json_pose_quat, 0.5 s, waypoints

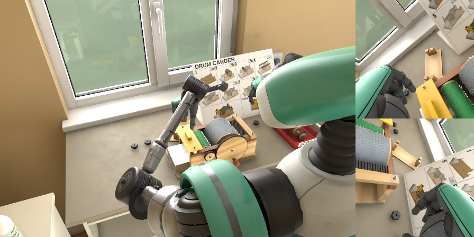R 612 -269 1004, 2 -1 -100, 57 82 0, 21, tips 15 22 124, 16 71 125, 6 44 74, -10 40 66, -21 39 59. L 542 73 1053, -1 3 -100, -100 -1 1, 35, tips 15 -12 124, 15 -81 125, 7 -43 74, -10 -41 66, -21 -39 60. Base. Camera -215 331 1655, 77 -22 -59, -31 -95 -5
{"right": {"position": [0.612, -0.269, 1.004], "rotation": [0.009, 0.297, 0.955, -0.003], "gripper": 0.021, "thumb": [0.015, 0.022, 0.124], "index": [0.016, 0.071, 0.125], "middle": [0.006, 0.044, 0.074], "ring": [-0.010, 0.040, 0.066], "little": [-0.021, 0.039, 0.059]}, "left": {"position": [0.542, 0.073, 1.053], "rotation": [0.006, -0.711, 0.703, 0.013], "gripper": 0.035, "thumb": [0.015, -0.012, 0.124], "index": [0.015, -0.081, 0.125], "middle": [0.007, -0.043, 0.074], "ring": [-0.010, -0.041, 0.066], "little": [-0.021, -0.039, 0.060]}, "base": [0.000, 0.000, 0.000]}

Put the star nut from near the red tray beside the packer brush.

{"right": {"position": [0.654, -0.304, 0.935], "rotation": [0.008, 0.450, 0.893, -0.006], "gripper": 0.022, "thumb": [0.015, 0.021, 0.124], "index": [0.015, 0.072, 0.125], "ring": [-0.010, 0.040, 0.065]}, "left": {"position": [0.542, 0.072, 1.053], "thumb": [0.015, -0.013, 0.124], "index": [0.015, -0.080, 0.125]}}
